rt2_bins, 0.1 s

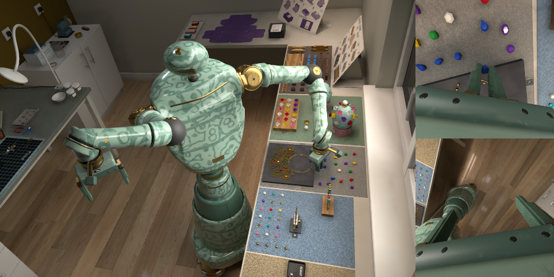R 362 -448 584, 0 0 -100, 0 -100 0, 110. L 304 439 56, 0 1 -100, 32 -95 -1, 14. Base. Camera 1184 -343 1397, -70 21 -68, 43 89 -16

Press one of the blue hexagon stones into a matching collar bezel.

0 128 128 128 128 128 128 0 118 113 131 128 128 128 255 128 128 128
